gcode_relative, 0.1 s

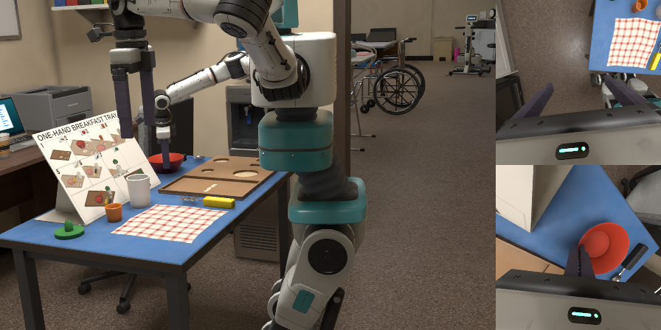R 566 -428 803, 7 -22 -97, 29 -93 23, 3. L 348 366 1109, 0 0 -100, 0 -100 0, 128. Base. Camera -89 1482 1331, 17 -95 -26, -98 -17 -4

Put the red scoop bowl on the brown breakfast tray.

T1 G91 G1 X0.1 Y-0.1 Z0.7 A0.0 B0.0 C0.0 S0.2
